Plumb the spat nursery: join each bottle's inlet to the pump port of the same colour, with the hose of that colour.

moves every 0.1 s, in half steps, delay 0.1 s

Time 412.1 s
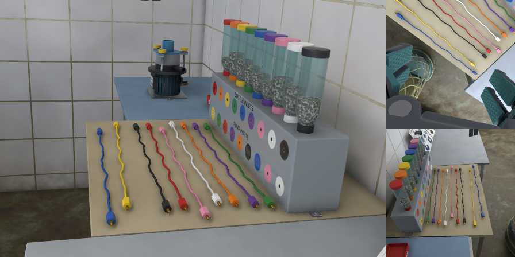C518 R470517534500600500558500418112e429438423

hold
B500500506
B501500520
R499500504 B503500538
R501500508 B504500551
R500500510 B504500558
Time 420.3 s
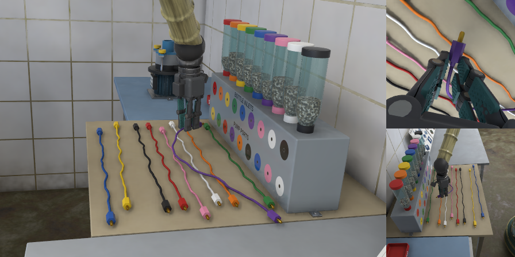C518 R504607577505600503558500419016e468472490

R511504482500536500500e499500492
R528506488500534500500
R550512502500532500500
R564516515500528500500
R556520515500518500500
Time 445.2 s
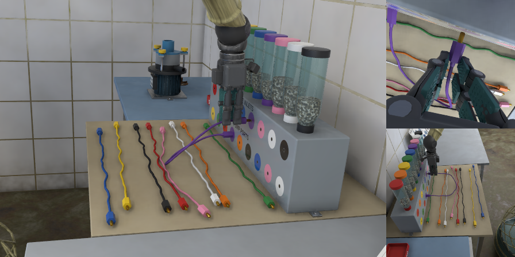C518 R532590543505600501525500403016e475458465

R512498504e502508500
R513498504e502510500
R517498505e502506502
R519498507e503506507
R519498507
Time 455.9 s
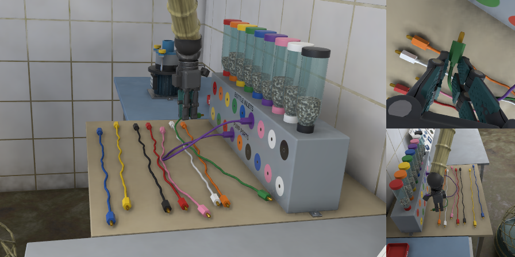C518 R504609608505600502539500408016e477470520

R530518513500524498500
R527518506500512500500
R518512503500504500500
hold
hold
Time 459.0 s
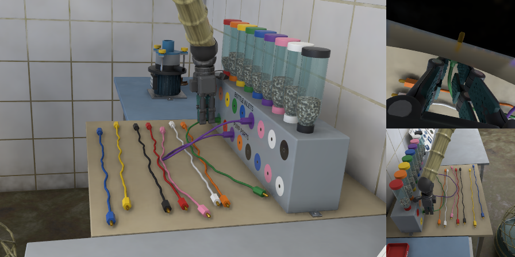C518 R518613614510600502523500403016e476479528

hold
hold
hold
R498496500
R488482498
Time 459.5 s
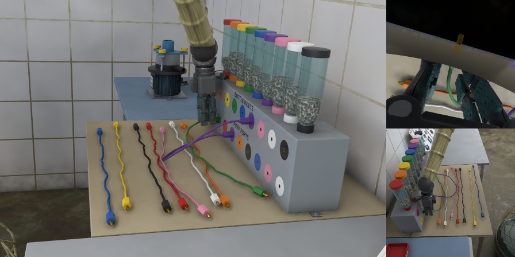C518 R519613614511599502523500403030e476478528

R479464493
R468450472502506500500e501438472
R462446449502512500500e502428452
R478450421502518500500e503430434
R501460405502524502500e504444428
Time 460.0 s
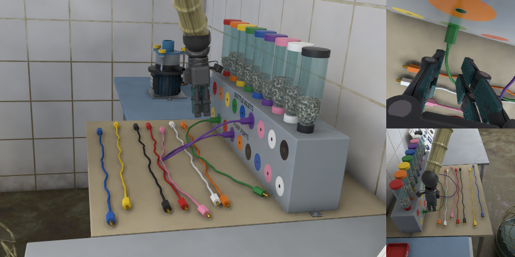C518 R512603608512599503519501402030e475466522

R515464397502528502500e503452419
R517466395502528502500
R515464397504528503500
R517464397502528502540e493458416
R518464400502528502500e492464416
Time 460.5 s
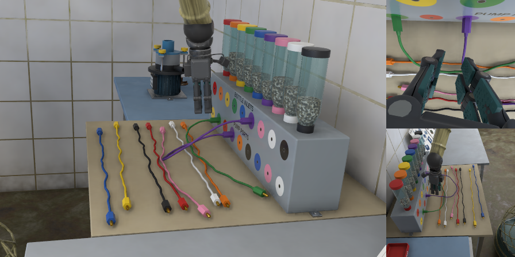C518 R515593581512599503495504400030e475451501

R523466398502528502500e489466417
R527466399502528500500e485468417
R526468401502528500500e483472418
R529476399502528502500e485484420
R533484400502528502500e486492423
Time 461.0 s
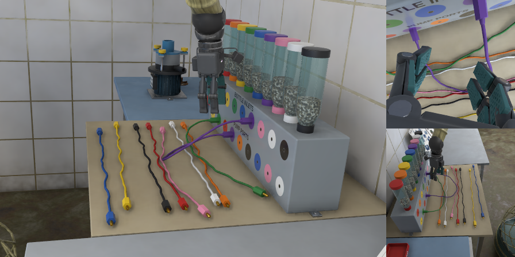C518 R521584553512599503469507405070e472442478

R535504400502528500500e489504433
R538520403502528500500e493516442
R535544410502528502500e501530456
R534558418502528500500e507540467
R533568422502528500500e508546473
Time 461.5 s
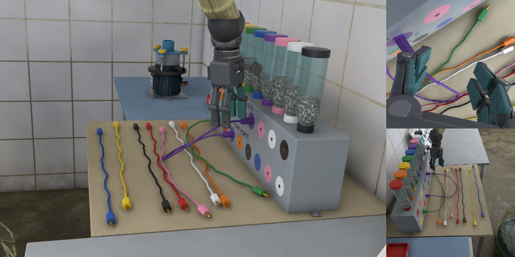C518 R530587527511599503445508417070e470444460

R530570426502528500500e510552477
R527570432502526500500
R524570441502524498500
R514562462502516498500
R507550485e510536504
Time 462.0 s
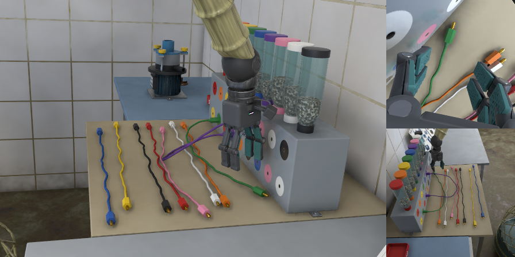C518 R538604508510599502427509432070e472458454

R501526496e506524501
R500506500
hold
hold
hold
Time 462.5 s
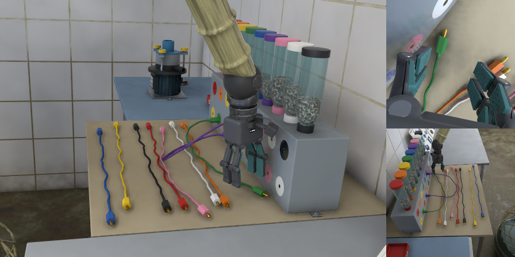C518 R539613505511599503424510436070e473463454

hold
R498498502
hold
hold
hold
R509504510498500500460
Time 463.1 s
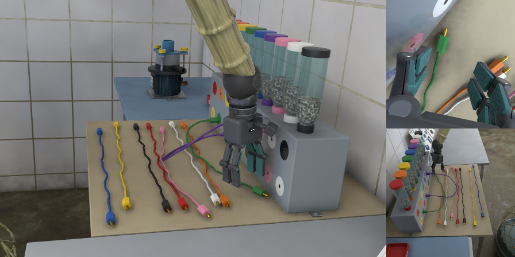C518 R539613505511599503424510436070e473463454

R516510517498502500460
R519512521500502500460
R517510519500502500472
R510508512
R503508505
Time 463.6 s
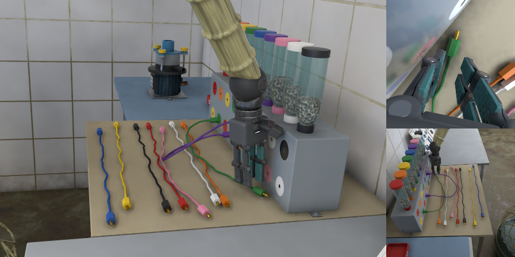C518 R543615509511599502423510437028e475467459

R502512502
R502516500
R502518500
R500518500
R492512497492500509500e503518505
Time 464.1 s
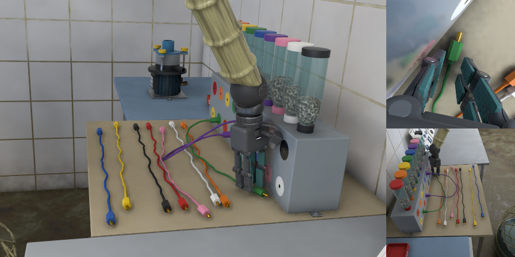C518 R544619509511599502423510437028e476470461

R487504492487500516500
R491500494
R496500499497500504500
hold
hold
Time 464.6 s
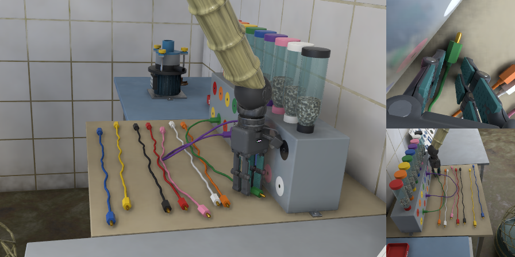C518 R542621508503600496423500437028e477473462

hold
R500502502
R499504504498500500486
hold
hold
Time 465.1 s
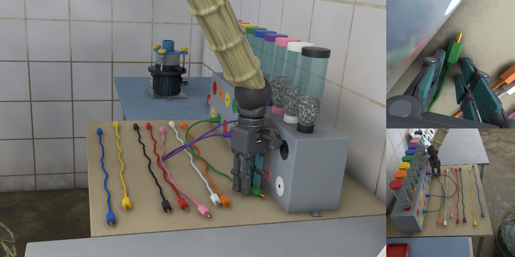C518 R542622508504600495423500437022e477473463

hold
R500496500
R500480500
R494458499
R464446496500496500500
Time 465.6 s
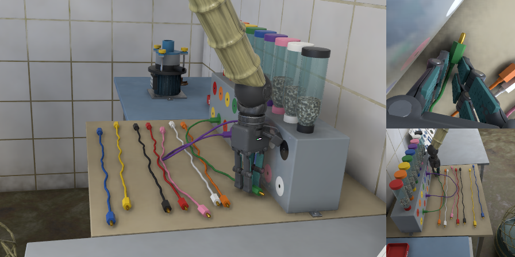C518 R543619508504600495423500437017e477472463

R433446491500492500490e479432466
R409456489500488500500e476432464
R399466487500484502500e475434469
R395472485500484502500e475438478
R395472487500484502500e475438482
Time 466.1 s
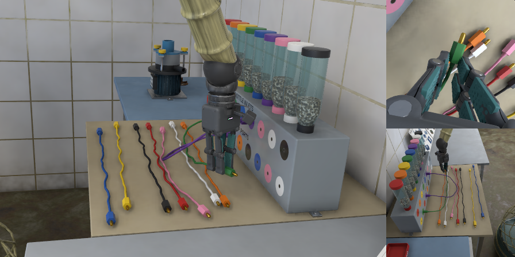C518 R522607505505600496430501429016e472454456

R395470487498482502500e476442486
R394470489498482502500e475444490
R393472495500482502500
R394472503500480502500e478448509
R396470515500478502500e483452517
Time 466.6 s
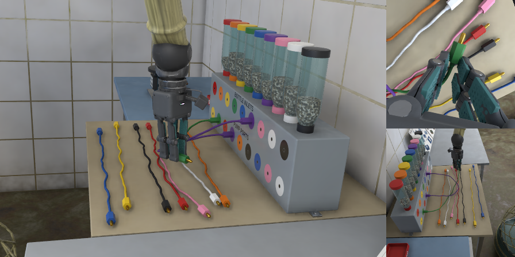C518 R496600503505600497441501419016e465438454

R398472526498478502500e488460522
R402474541498478502500
R406478552500478502500
R415484563500476502500
R423490573500474502500
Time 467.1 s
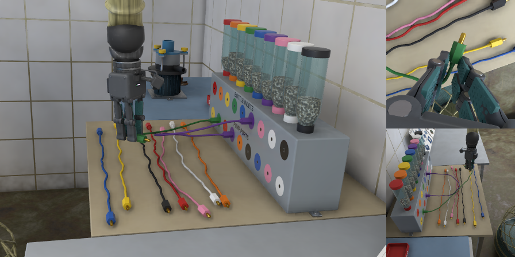C518 R470593511506600497458500409016e462427461

R439494587500474502500
R456494598502476500500
R475494603502476500500
R495494605502474500500
R522496601500474502500e501498593
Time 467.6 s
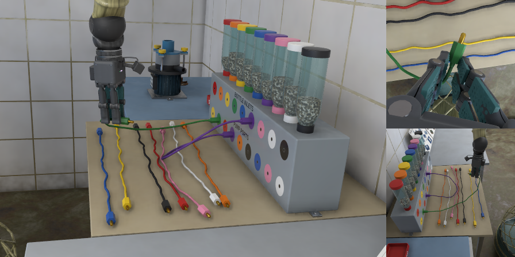C518 R455591538506600498483499401016e466427482

R545496595500476500500
R568494580502478500500
R584494566502478500500e509518510
R595494554502480500500e517532484
R598494544502480500500e520538477
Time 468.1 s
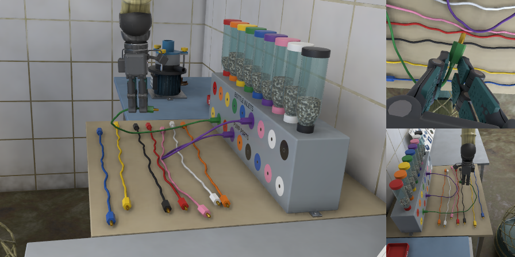C518 R471590560505600499505499400016e466429498

R601494541502482498500e520540477
R601494539500482498500e521544483
R601494537500484498500e520546489
R604494535500486498500e519548497
R604498533e516546501
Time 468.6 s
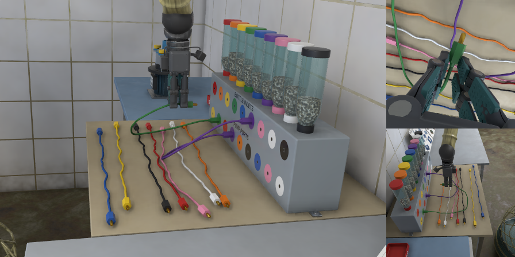C518 R499588571505600500521499402016e472440493

R599500528e515546507
R576508519
R549516510
R522514504502498498500
R506504501
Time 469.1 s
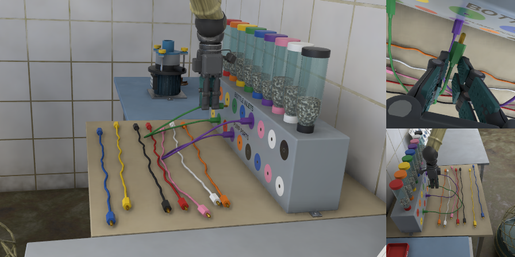C518 R519590576505600501523499403016e476452495

R500500500500500498500
hold
hold
R504498503500498500500
R508498503500496502500
